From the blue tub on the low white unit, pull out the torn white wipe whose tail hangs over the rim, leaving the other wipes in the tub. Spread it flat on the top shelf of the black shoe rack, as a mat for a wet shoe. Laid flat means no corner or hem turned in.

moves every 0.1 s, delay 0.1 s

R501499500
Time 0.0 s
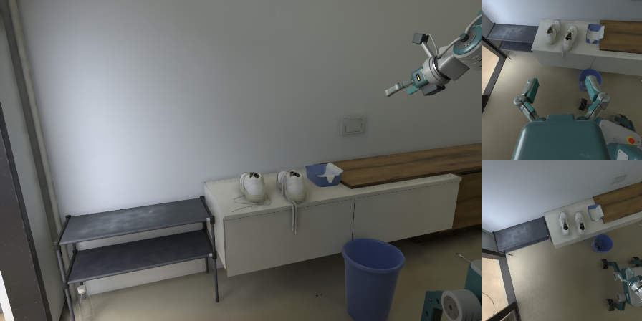C516 R597522462459550576589502546070

B500502500
B500508501
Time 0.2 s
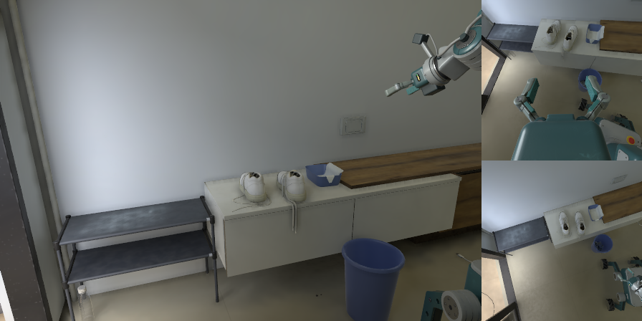C516 R597522462459550576589502546070

B500516503
B499524504
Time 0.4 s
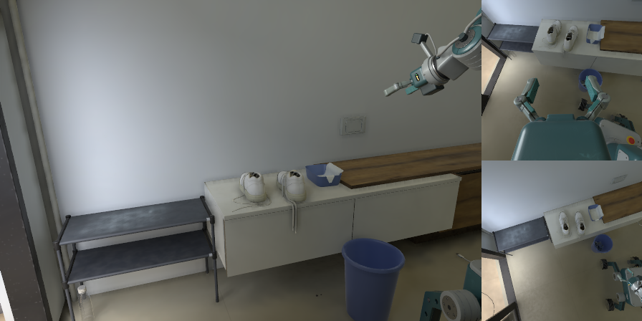C516 R596522462459550576589502546070

B499532505
B499539506
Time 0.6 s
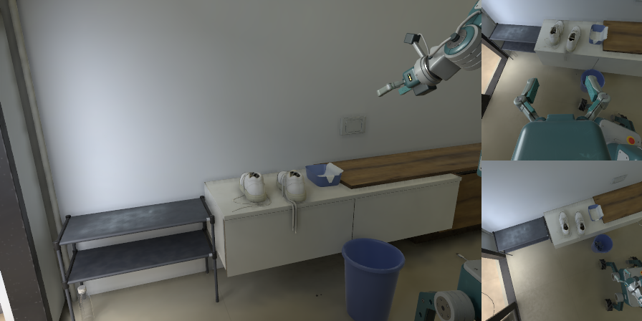C516 R588522460458550576588502547070

B499545507
B498550508
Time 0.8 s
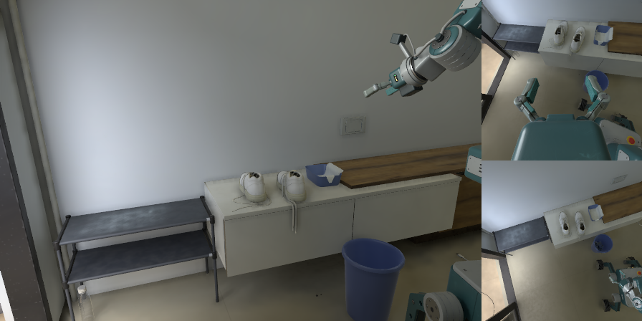C516 R578522459457550575588502548070

B498556509
B498560510
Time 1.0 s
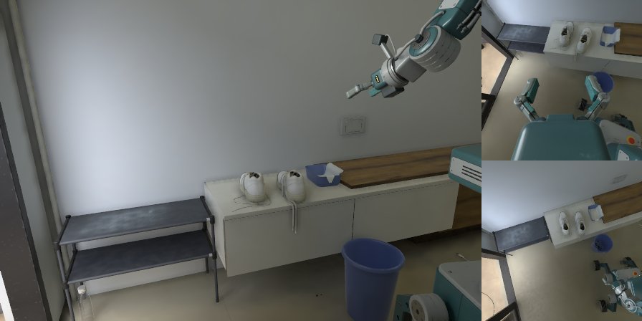C516 R565522456456550575587502549070

B498564510
B497567510
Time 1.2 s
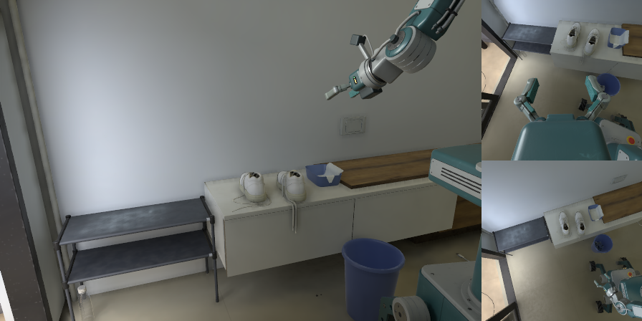C516 R551522453455550574586502551070

B497570511
B497571511
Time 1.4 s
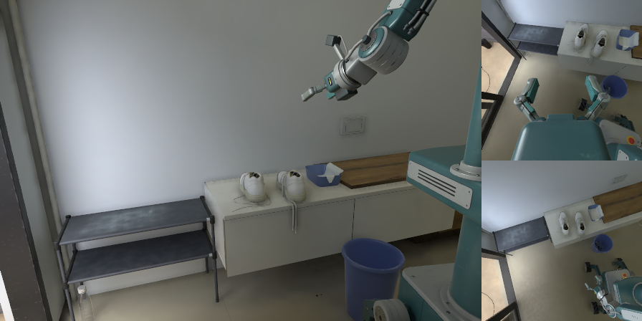C516 R539522450454550574586502552070

B498571511
B498571512
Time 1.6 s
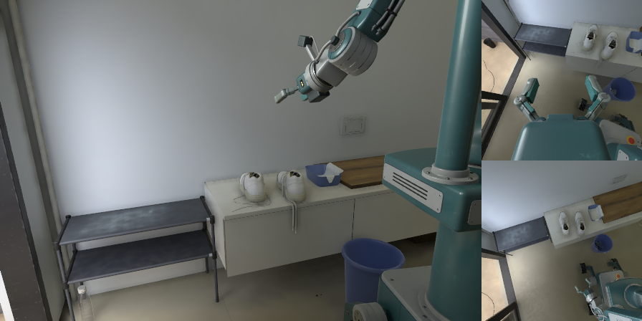C516 R519522445453550573584502553070

R501498500 B498569511
B498567511
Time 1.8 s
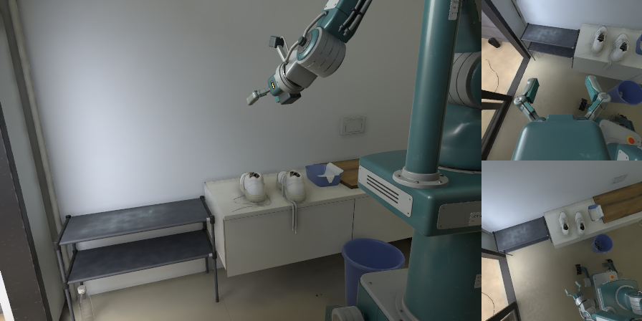C516 R503522441452550572584502555070

B498564510
B498560510
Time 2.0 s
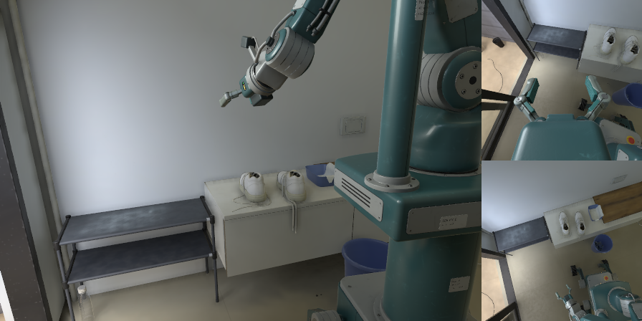C516 R488522437451550571583502556070

B498555509
B498550508
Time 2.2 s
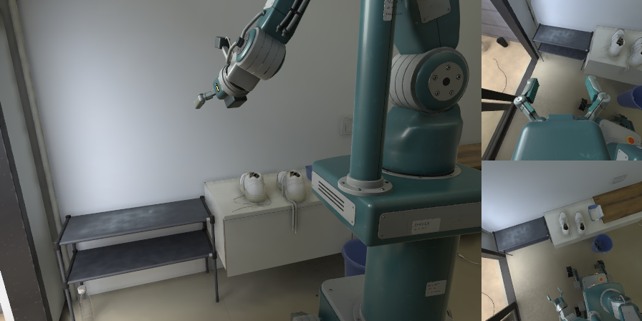C516 R476522433450550570582502557070

B498544507
B499537506
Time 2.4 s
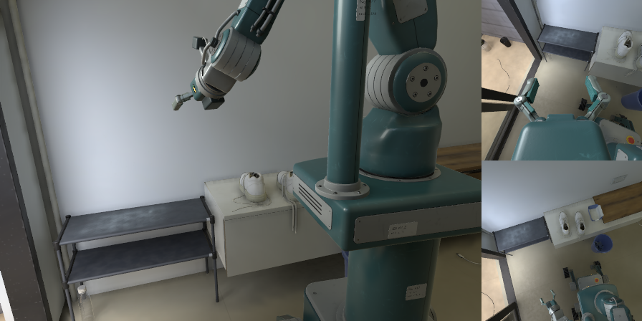C516 R466522430449550570581502558070

B499530505
B499523503
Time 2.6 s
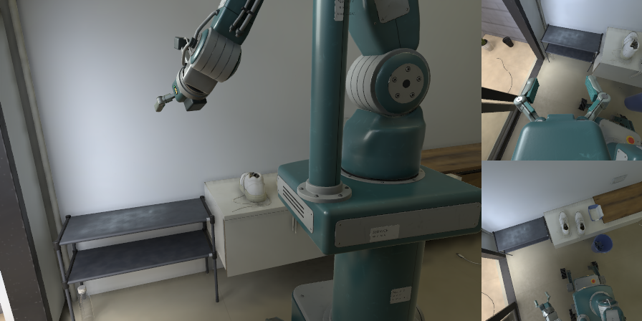C516 R459522428448550569581502559070

B499515502
B500507501
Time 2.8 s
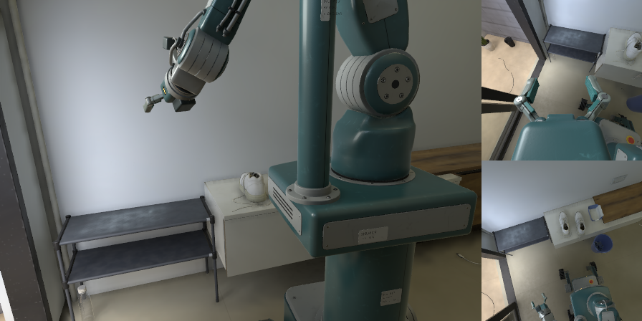C516 R456522427448550569581502559070

B503503501
B510506502
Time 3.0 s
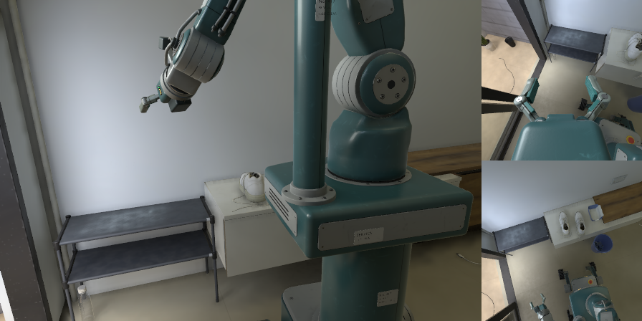C516 R455522426448550569581502559070

B519513504
B528521506
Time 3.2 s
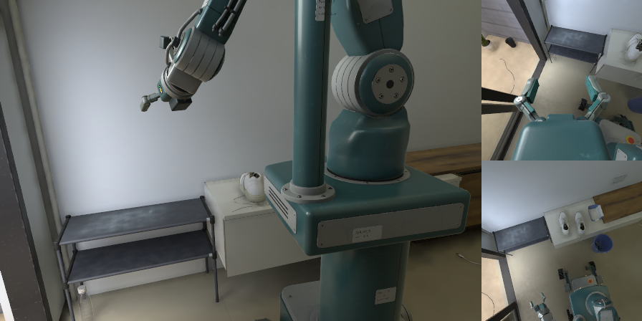C516 R454522428448550569580502560070

B536527507
B542531508
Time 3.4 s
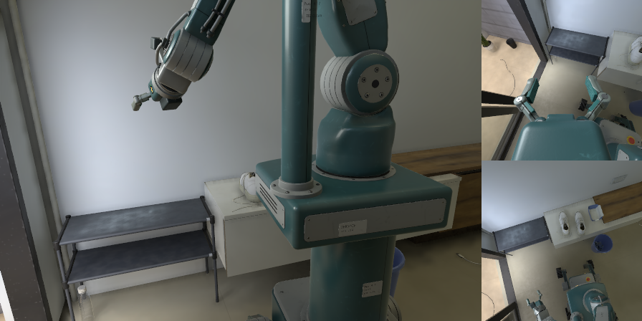C516 R447522433447550568580502560070

B547533509
B550535510
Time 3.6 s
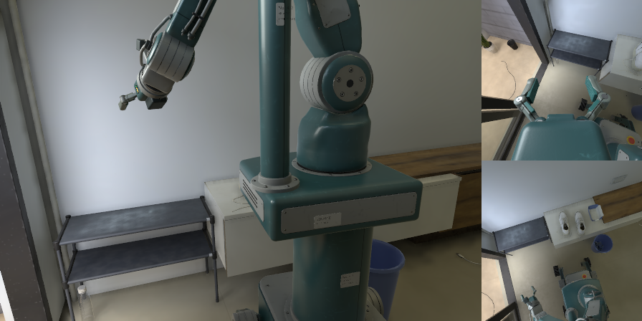C516 R437522439446550568579502561070

B553537511
B554538512
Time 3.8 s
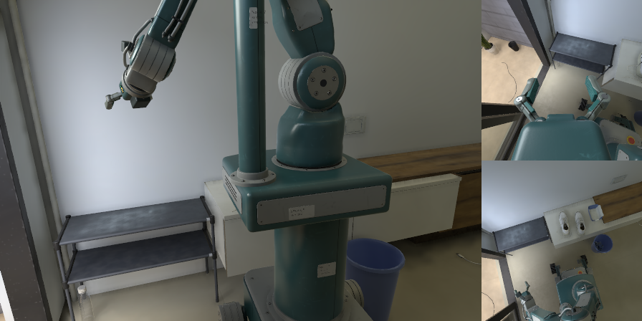C516 R427522447445550567578502563070

B554538511
B552537510
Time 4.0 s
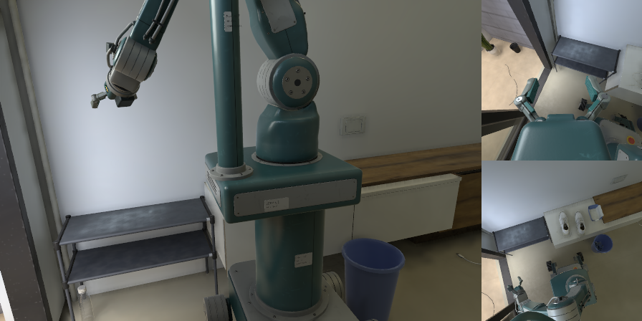C516 R412522456444550566577502564070

B548534510
B543531509
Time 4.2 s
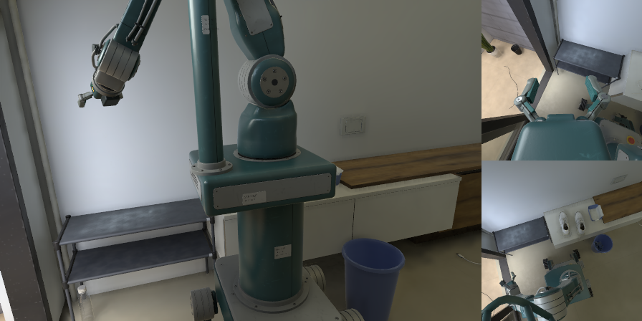C516 R402522463443550565576502565070

B537526508
B531521506
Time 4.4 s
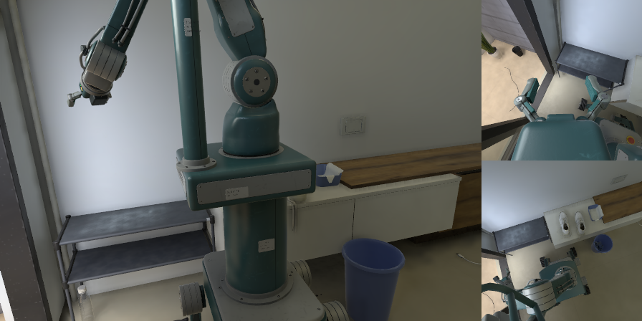C516 R393522468442550564575502566070

B523516504
B513510503
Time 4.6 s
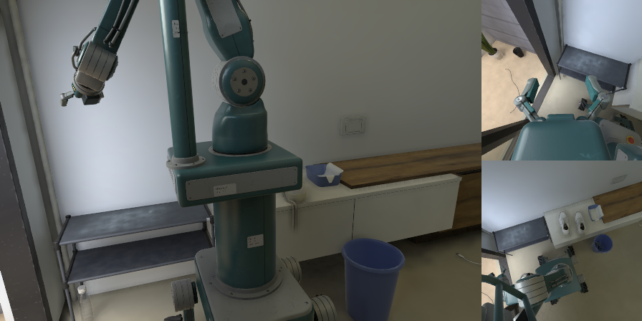C516 R388522472442550564574502567070

B505504502
hold
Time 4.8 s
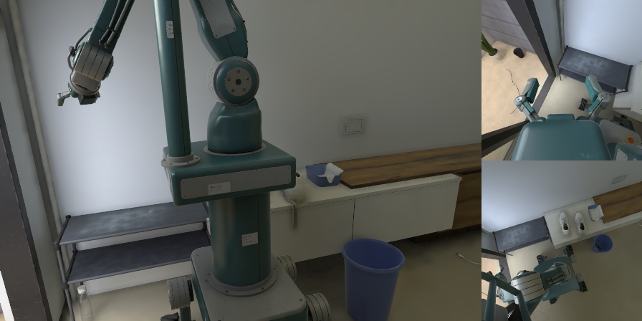C516 R387522472441550563574502567070

hold
hold
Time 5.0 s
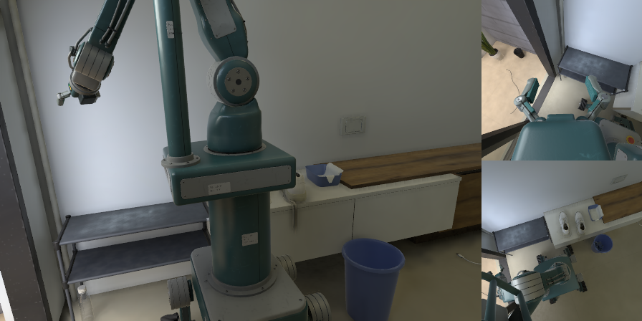C516 R388522472441550563574502567070

hold
R500499501
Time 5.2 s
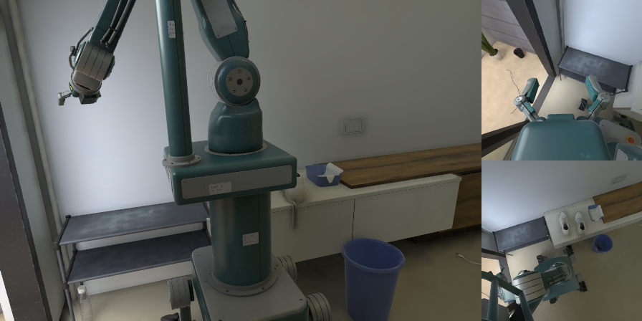C516 R388522472441550563574502567070

R501501510500501498500
R501504521500503496500
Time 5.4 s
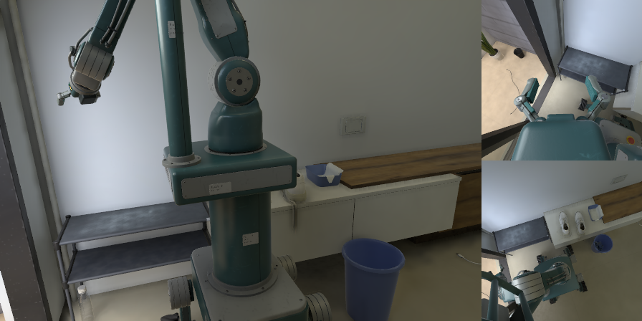C516 R387522474442551564575501567070

R503507533499505494500
R506509543499506492500
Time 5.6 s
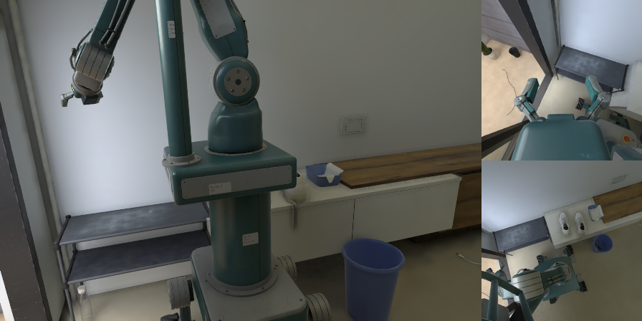C516 R387524479445553565576499565070

R511511548498506491500
R514512549497507491497
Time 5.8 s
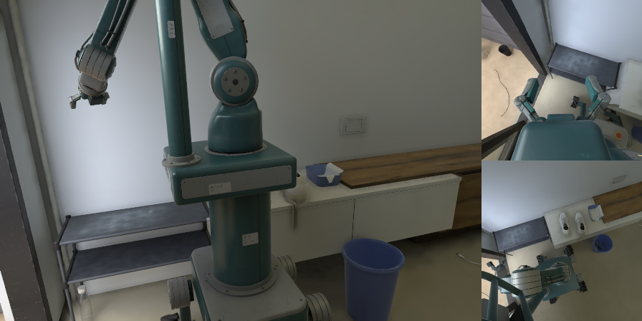C516 R389526489452557567579495561070

R519512549497507491500
R522512548497506491496
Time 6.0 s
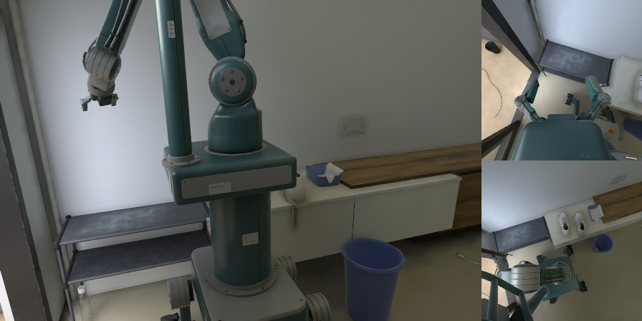C516 R394530502461563567582490557067

R526512546496506491500
R529512544495506492500
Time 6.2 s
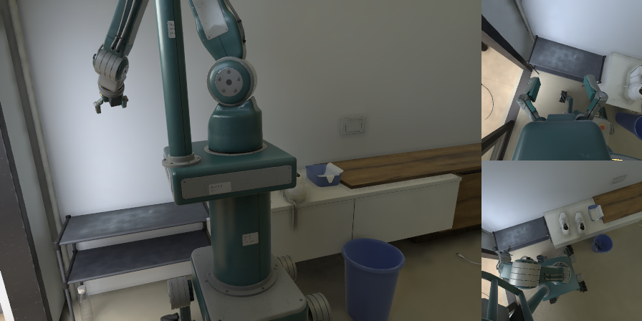C516 R399533512468567567583486553065

R533513542495506492500
R535513540495506492500
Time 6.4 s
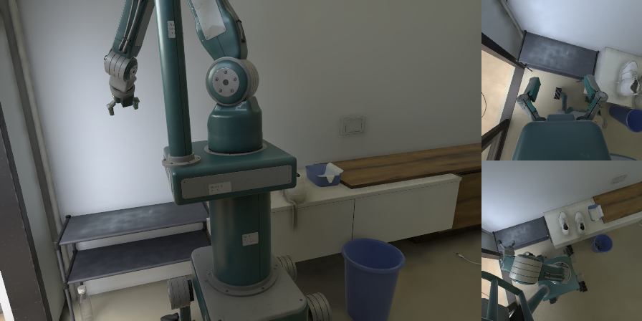C516 R406536521475572565585484550065

R536512538494506493500
R538512536494506494497
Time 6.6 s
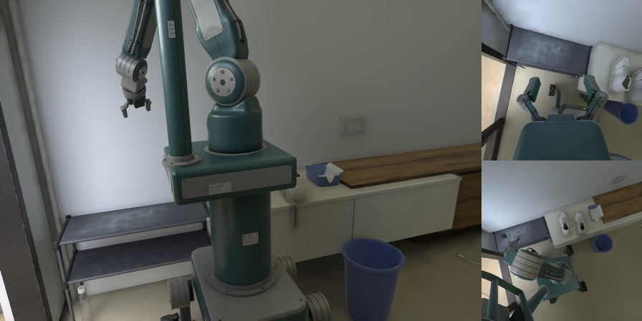C516 R414539530482576562586482548065

R540512534494506495500
R542513532494507496500
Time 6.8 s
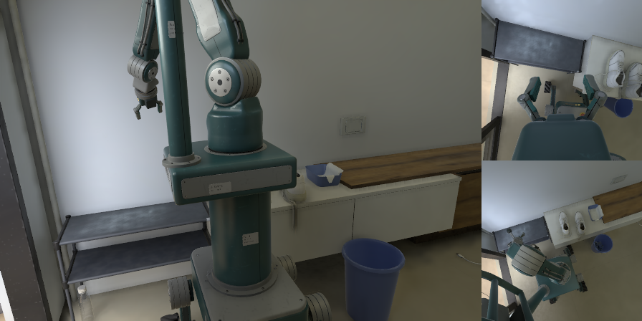C516 R422542537487579559587481545062

R543513530493507496500
R544512529493507497500
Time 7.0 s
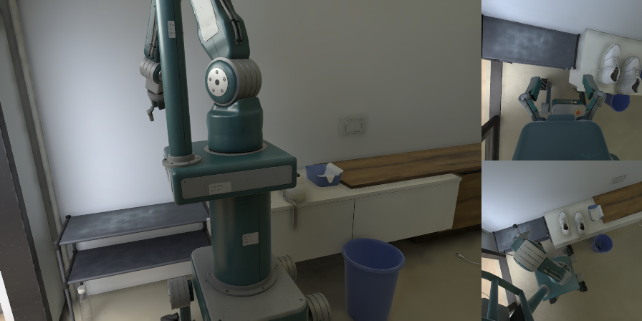C516 R429544542491582557589481542062

R545512528494507498500
R546513526494507498500
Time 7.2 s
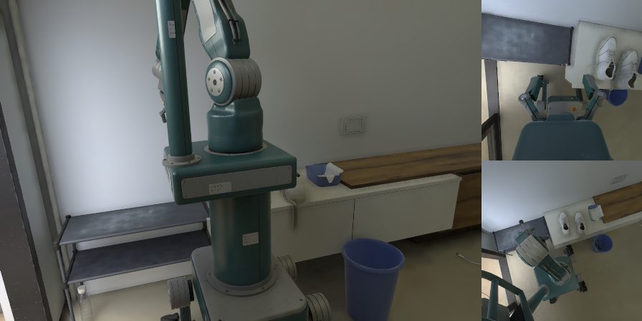C516 R439547548495585552590481538062

R546513524494507499500
R547513523494508500497
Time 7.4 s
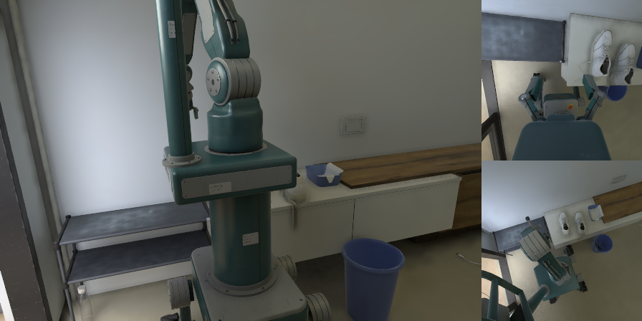C516 R449550554499588548592482535062

R547512522494508500500
R548513521494507501500
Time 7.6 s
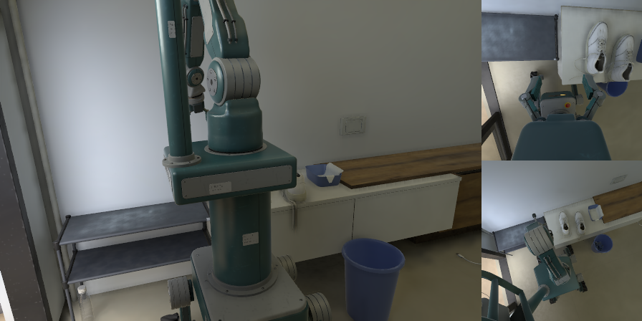C516 R462554560502590543595485529059

R548513520495507502500
R548513519496507502500
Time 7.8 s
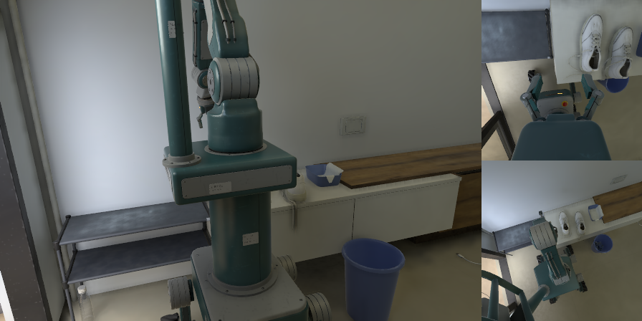C516 R472558564502592539596487525059

R549513518496506502500
R549514516497506503500
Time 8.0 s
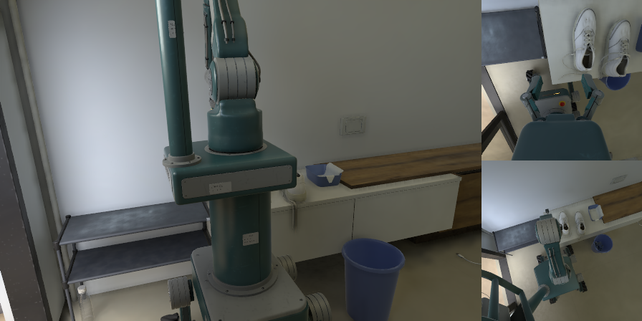C516 R480560567502593537597489521059

R549514516497506503500
R547513515498505503497
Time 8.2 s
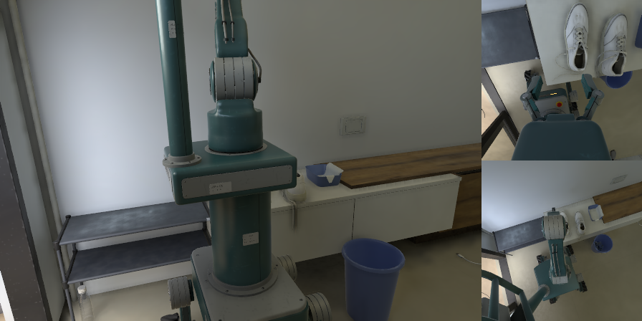C516 R491564571501594534598492517059

R541511512499504503500
R534510509500503503500
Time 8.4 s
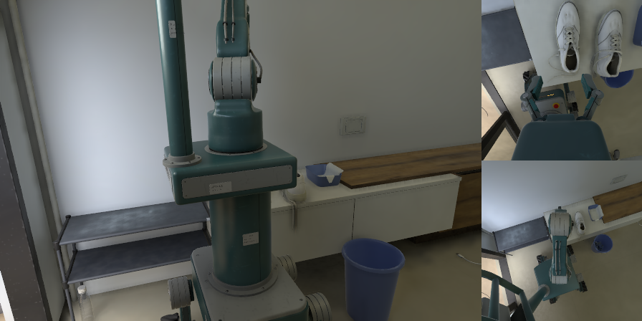C516 R501567574500594533599495514057

R531509508500503503500
R537511510501503503500
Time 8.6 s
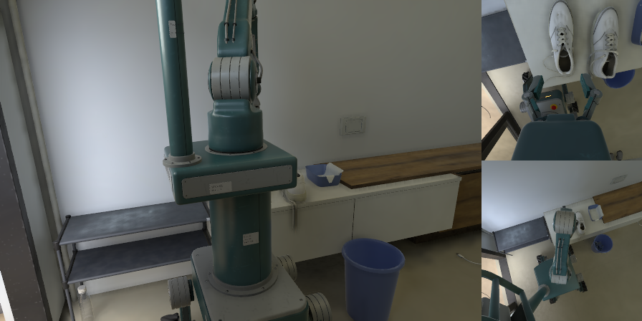C516 R508569576498595533599498512056

R544513511502503503500
R549516511502503503500
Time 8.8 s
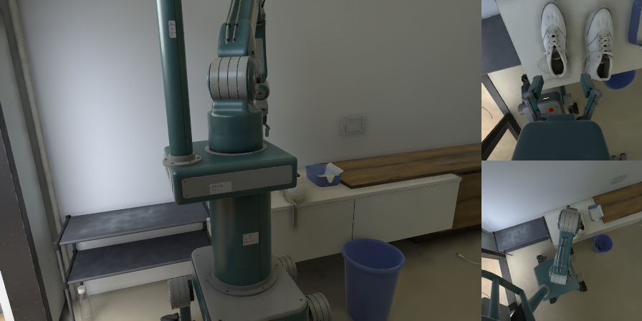C516 R519573578496594534600501509056

R549516511502502503497
R549517510503501504500
